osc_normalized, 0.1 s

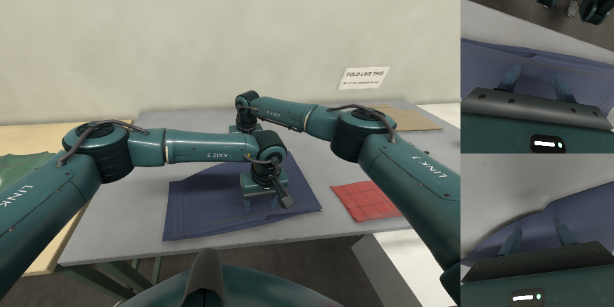R 601 -113 891, 0 0 -100, 5 -100 0, 64. L 381 -122 894, -2 -2 -100, -5 100 -2, 64. Base. Head -6 42. Camera 113 -8 1343, 74 -8 -67, -10 -99 0

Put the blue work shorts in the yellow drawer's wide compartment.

[0.002, 0.001, 0.000, -0.002, -0.004, -0.001, -0.17, 0.000, 0.000, 0.000, 0.000, 0.000, 0.000, -0.16, 0.000, 0.000, 0.000, 0.000, 0.000]
